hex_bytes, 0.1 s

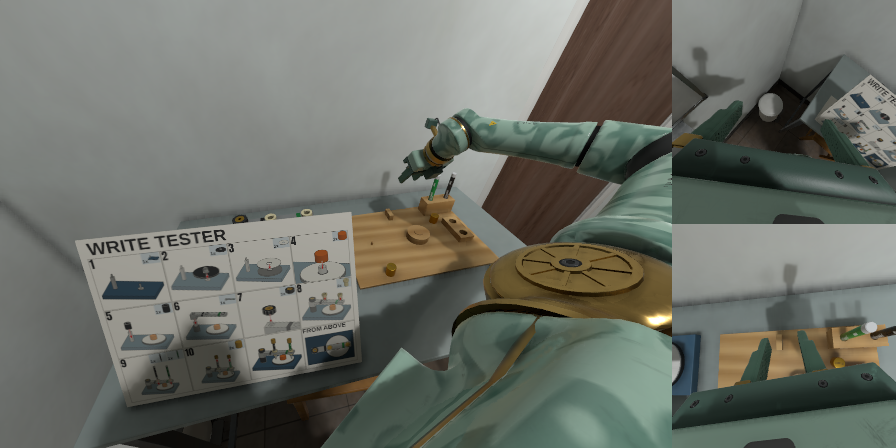R 219 331 601, -21 81 55, 93 0 36, 38. L -464 91 -158, -39 73 56, 78 -5 62, 110. Base. Head -43 41. Camera 501, 0 65 76, 100 0 0

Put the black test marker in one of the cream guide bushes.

80492C7EE7D17FA825A7E800800800800800800000800800800800800
